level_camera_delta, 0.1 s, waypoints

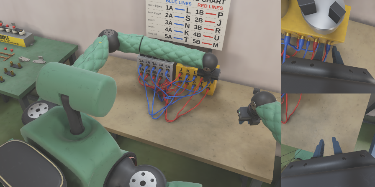R 427 897 855, -1 91 42, 100 0 3, 27. L 344 952 1223, 20 88 44, 91 0 -41, 27. Base. Camera 1076, -2 65 76, 100 3 0

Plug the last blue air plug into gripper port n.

R500500501500501500500 L480460490500500500500 B500500500
